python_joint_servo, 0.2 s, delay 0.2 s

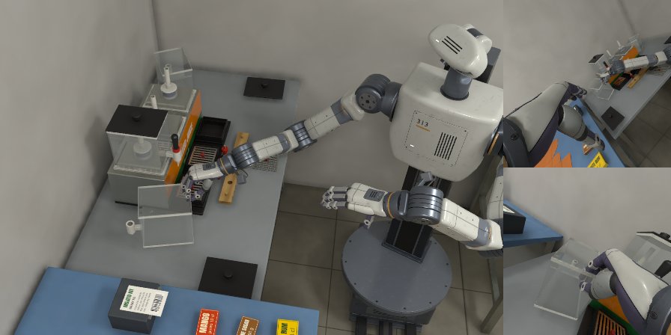R joints 5 39 18 102 0 -60 50, 555 -606 172, 45 -25 -86, 51 -72 48, 0, tips 15 37 124, 24 52 125, 6 52 125, -11 43 56, -22 42 51. L joints 84 7 -42 69 97 -82 -31, 573 -88 458, 0 -36 -93, 0 93 -36, 96, tips 15 12 123, 21 -106 124, 4 -106 125, -13 -107 122, -28 -104 102. Torso joints 620. Base. Camera 1433 153 1527, -59 -35 -73, -52 85 1
right.servo_j([0.088, 0.676, 0.321, 1.777, 0.001, -1.053, 0.878])
right.gripper.move(0.000)
right.move_thumb(0.015, 0.037, 0.124)
right.move_index(0.024, 0.052, 0.125)
right.move_middle(0.006, 0.052, 0.125)
right.move_ring(-0.011, 0.043, 0.056)
right.move_little(-0.022, 0.042, 0.051)
left.servo_j([1.472, 0.129, -0.732, 1.200, 1.688, -1.425, -0.533])
left.gripper.move(0.096)
left.move_thumb(0.015, 0.012, 0.123)
left.move_index(0.021, -0.106, 0.124)
left.move_middle(0.004, -0.106, 0.125)
left.move_ring(-0.013, -0.107, 0.122)
left.move_little(-0.028, -0.104, 0.102)
torso.move(0.620)
base.move(0.000, 0.000, 0.000)

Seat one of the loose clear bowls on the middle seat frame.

right.servo_j([-0.328, 0.691, 0.560, 2.104, 0.327, -0.958, 0.747])
right.move_thumb(0.017, 0.059, 0.116)
right.move_index(0.021, 0.043, 0.121)
right.move_middle(0.006, 0.047, 0.122)
right.move_ring(-0.011, 0.043, 0.055)
right.move_little(-0.021, 0.041, 0.051)
left.servo_j([1.474, 0.130, -0.732, 1.201, 1.688, -1.426, -0.531])
